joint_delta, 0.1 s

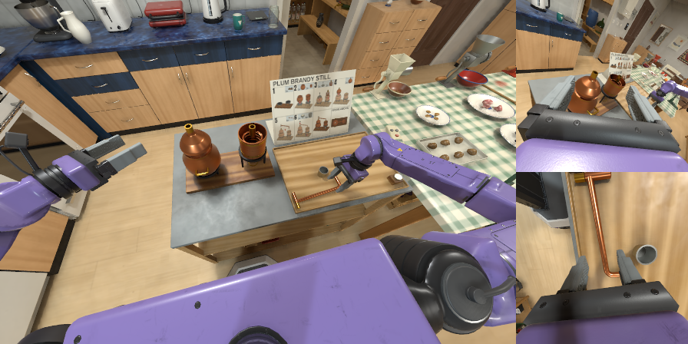R joints 111 97 50 116 70 84 -103, 368 -398 842, -2 25 -97, 100 9 0, 53. L joints 138 111 49 139 101 33 -20, 462 229 1130, 69 -70 -19, -65 -72 24, 94. Torso joints 747. Base. Camera 117 -16 1449, 52 -12 -84, -23 -97 0

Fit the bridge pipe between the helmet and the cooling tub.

R482463452484528410536482 B500500500
